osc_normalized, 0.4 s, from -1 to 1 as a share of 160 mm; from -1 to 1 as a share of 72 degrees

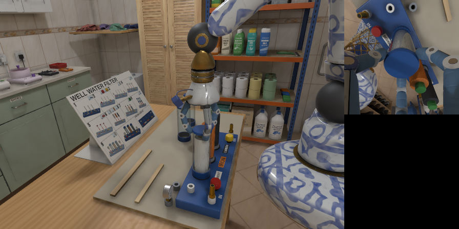R 394 78 1006, -1 -1 -100, 51 -86 0, 51, tips 0 -34 146, 30 16 146, -29 16 146. Base. Camera 259 619 1308, 35 -84 -41, -93 -37 -4

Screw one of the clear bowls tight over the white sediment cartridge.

[-0.002, 0.005, -0.008, -0.004, -0.003, -0.656, 0.49, 0.000, 0.000, 0.000, 0.000, 0.000, 0.000, 0.000, 0.000, 0.000, 0.000, 0.000, 0.000]
